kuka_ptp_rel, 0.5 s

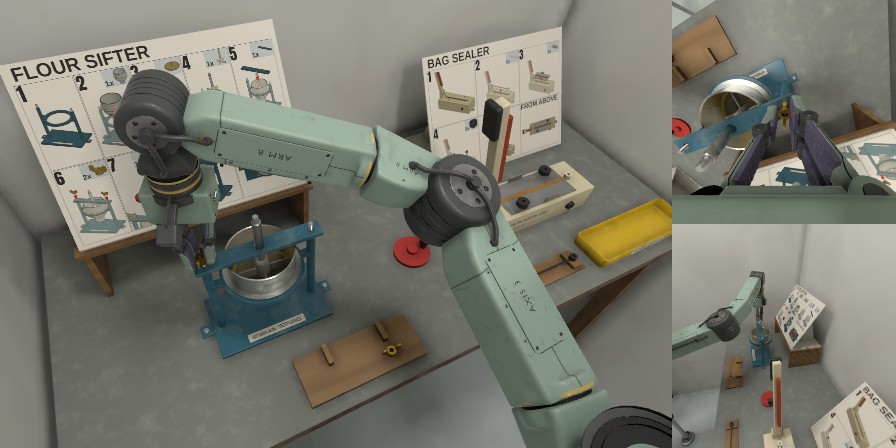R joints 19 110 -78 72 -74 107 -88, 766 194 221, -1 0 -100, 57 82 -1, 14. Torso joints 594. Base. Camera 343 288 756, 50 -42 -76, -60 -80 4

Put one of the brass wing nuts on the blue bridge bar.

PTP_REL {A1 0.00, A2 -0.11, A3 -0.58, A4 0.16, A5 0.13, A6 -0.37, A7 3.99}
GRIP(0.0)
